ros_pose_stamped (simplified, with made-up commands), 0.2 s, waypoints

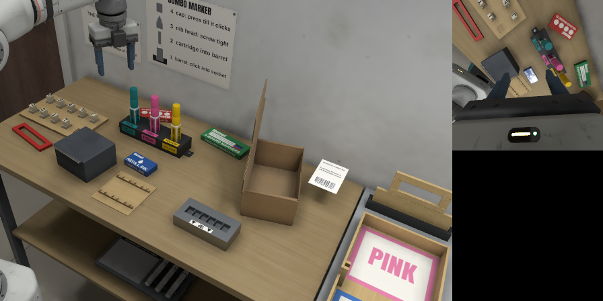R 594 -117 253, 0 0 -100, 73 -68 0, 70. Base. Camera -328 -614 819, 77 15 -63, 26 -96 9
pose: {position: {x: 0.5940, y: -0.1171, z: 0.2531}, orientation: {x: -0.916, y: -0.401, z: 0.001, w: 0.002}}
gripper: {position: 0.0700}
base: {forward: 0.0000, left: 0.0000, turn_left: 0.000}

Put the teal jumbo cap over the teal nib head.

finished: true
